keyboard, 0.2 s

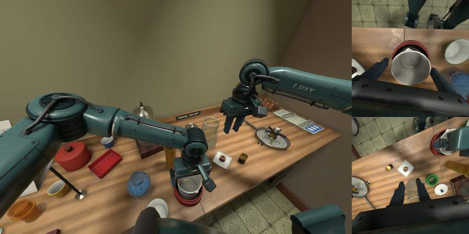R 209 297 331, 0 100 0, -96 0 -27, 30. L 51 449 215, 0 100 -1, -98 0 -19, 110. Base. Camera 1331, 0 59 81, 100 0 0

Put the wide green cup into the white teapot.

L> a2 r23
